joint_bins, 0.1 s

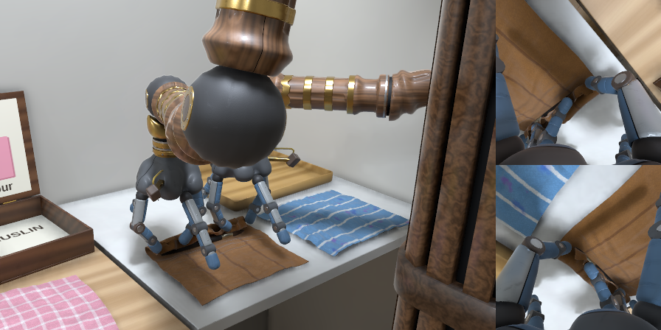R joints -20 0 -16 89 0 -88 -53, 446 28 35, 0 0 -100, 2 100 0, 40, tips 0 -30 179, 145 0 159, 0 30 179, -139 0 164. L joints -68 -17 45 99 12 -86 -68, 449 197 36, 0 0 -100, 2 100 0, 41, tips 0 30 179, 145 0 158, 0 -30 179, -146 0 158. Torso joints 623. Camera -353 691 516, 72 -62 -32, -64 -77 3

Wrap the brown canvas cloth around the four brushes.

128 127 128 133 128 124 128 54 128 128 128 128 128 128 128 128 128 128 128 128 129 127 127 133 128 124 129 53 128 128 128 128 128 128 128 128 128 128 128 128 128
